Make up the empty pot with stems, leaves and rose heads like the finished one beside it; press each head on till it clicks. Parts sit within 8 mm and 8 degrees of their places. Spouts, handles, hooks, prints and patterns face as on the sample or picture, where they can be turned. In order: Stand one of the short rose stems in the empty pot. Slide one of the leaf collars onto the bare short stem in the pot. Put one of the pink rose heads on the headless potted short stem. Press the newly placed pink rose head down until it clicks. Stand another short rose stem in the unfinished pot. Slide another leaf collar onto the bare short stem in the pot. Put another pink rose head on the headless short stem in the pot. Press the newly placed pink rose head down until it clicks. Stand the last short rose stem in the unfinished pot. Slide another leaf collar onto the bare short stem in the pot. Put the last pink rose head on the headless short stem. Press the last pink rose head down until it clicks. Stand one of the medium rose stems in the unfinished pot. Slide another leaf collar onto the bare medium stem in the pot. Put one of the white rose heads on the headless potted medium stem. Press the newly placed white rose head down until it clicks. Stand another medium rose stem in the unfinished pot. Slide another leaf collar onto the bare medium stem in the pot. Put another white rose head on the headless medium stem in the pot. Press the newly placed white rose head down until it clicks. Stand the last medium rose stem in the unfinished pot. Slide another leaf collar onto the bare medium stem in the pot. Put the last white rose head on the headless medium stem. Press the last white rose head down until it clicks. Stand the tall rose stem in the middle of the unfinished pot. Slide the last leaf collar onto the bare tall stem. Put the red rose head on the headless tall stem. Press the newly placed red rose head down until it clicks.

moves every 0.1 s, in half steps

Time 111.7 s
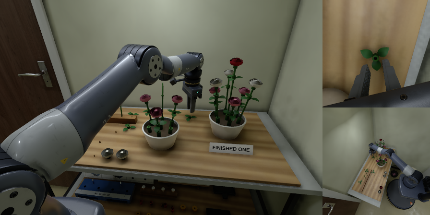C529 R529608433499600500473500596025e483531364

hold
hold
R499498498
R499500498
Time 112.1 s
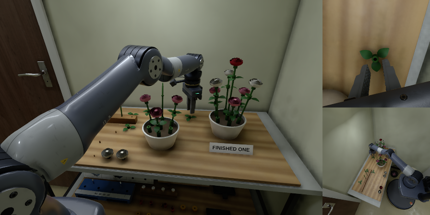C529 R529609433500600500473500596025e483531364

R496508495
R493518494
R494524496
R497524497
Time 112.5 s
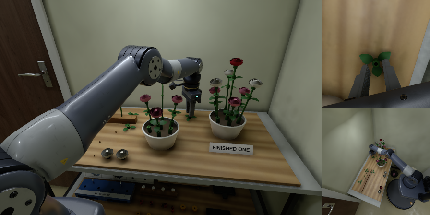C529 R528614432500600500473500596025e483531364

R497518497
R499512498
hold
hold
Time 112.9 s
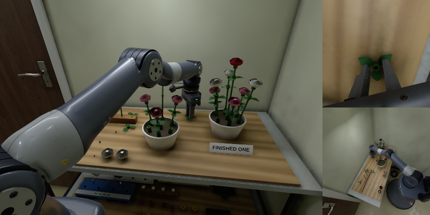C529 R528616432500600500473500596025e483533364

R499498498
R499498498500500500484
hold
hold
hold
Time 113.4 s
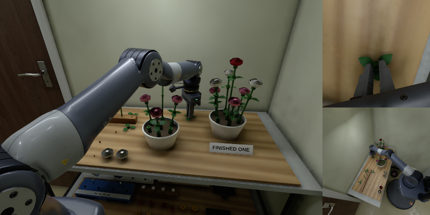C529 R528616432500600500473500596013e483533364

hold
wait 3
R498480496
R497458497500504500500
R492432493497512499500
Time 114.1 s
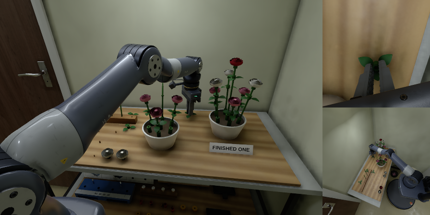C529 R528610432500600500476500597012e483530364

R486414489494520501500
R479402483492528501500
R473400479491532500500
R467404475491532500500
